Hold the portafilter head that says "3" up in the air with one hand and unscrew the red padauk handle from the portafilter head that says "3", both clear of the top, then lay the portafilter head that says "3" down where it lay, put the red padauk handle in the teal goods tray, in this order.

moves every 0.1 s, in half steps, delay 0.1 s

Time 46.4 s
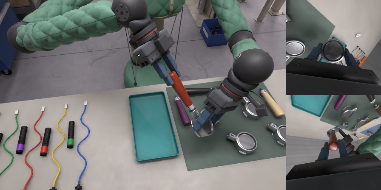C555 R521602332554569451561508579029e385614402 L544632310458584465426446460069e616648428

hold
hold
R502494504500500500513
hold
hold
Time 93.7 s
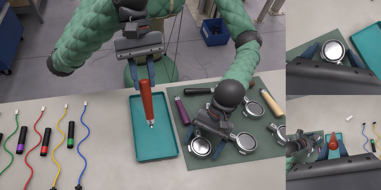C555 R500597322514581443403500477029e413640393 L546660302468579448415501553092e628653434

R511528507e477500510 L510478521
R517550509498500500500e458494517 L519458532
R523568510496500500500e448490522 L526440544
R523582510e444490525 L532430551
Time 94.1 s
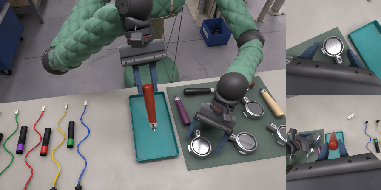C555 R503605323514581442403500477029e408639395 L549654306468579448415501553092e631652435

R525596512496500500500e464514525 L536430553
R521598510e480538524 L540432554
R517588508496500498500 L543438556
R510574505 L547442558
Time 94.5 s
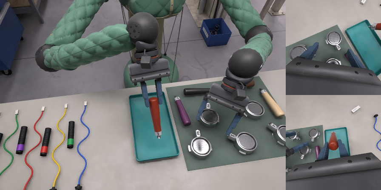C555 R507624325514579440403500477029e399640400 L557641317468579447415501553092e641650439

R506556504 L547448558
R501546508 L547454556
R501542516 L542466548
R498538526498500500500 L527480532
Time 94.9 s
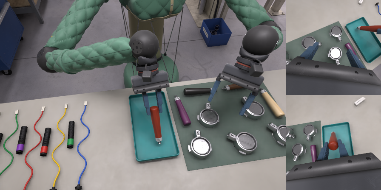C555 R508637325514578440403500477029e396646404 L566631328468579447415501553092e651647444

R493536534496500500500 L513490515
R491538535496500500506
R493540532
R495540530498500500500
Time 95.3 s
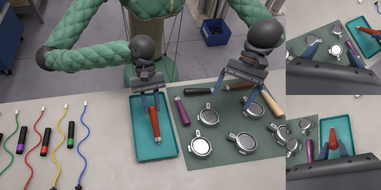C555 R506645332515576437403500477029e391650410 L568629331468579448415501553092e655647446

R498542526496500500500
R496540522 L502496502
R496536518498500500500
R499532512498500500500
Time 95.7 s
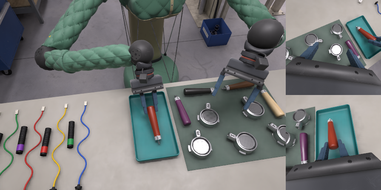C555 R506654336515575436403500477029e387654414 L569629331468579448415501553092e655647446

R501526508498500500500
R501516506 L502498502
hold
hold
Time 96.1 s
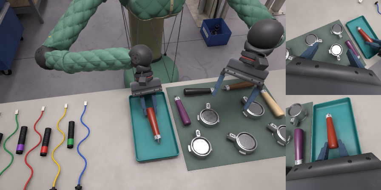C555 R505659337515574434403500477029e385656417 L568629331468579448415501553092e655647446

hold
R500498502500500500517
hold
hold
hold
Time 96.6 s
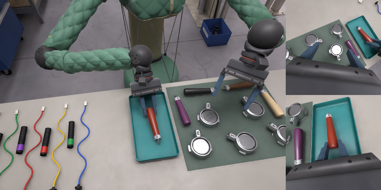C555 R505660337515574435403500477029e385656418 L569630331468579448415501553092e655647446

R502490504
R499468512
R494442520
R487418529
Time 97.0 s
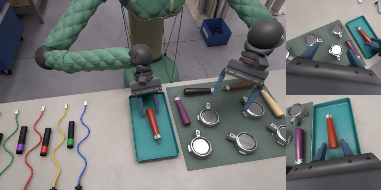C555 R505658338515574435403500477046e385655417 L569630331468579448415501553092e655647446

R483408535
R477400536
R475406536
R477418530
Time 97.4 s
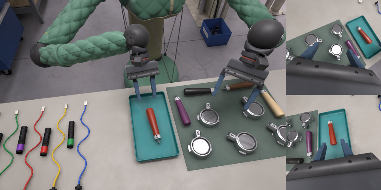C555 R502640344515574435403500477046e383648415 L569629331468579448415501553092e655647446

R482436525
R491464515
hold
hold
